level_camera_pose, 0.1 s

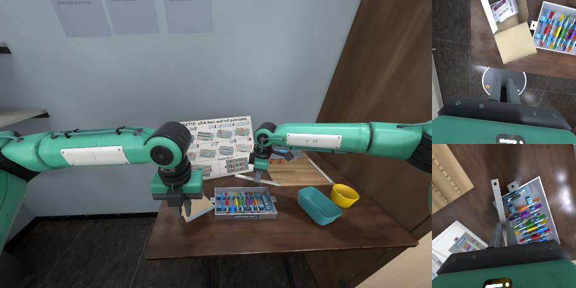R 175 433 456, 0 100 1, -29 1 -96, 11. L -86 349 243, 1 100 1, 100 -1 1, 13. Base. Camera 1299, 0 50 86, 100 0 0
R544608364500600501471501404011 L478587311501600501600499501013 B500500500

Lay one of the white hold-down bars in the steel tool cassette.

R531613359500600500491500400000 L477587310501600500600499501013
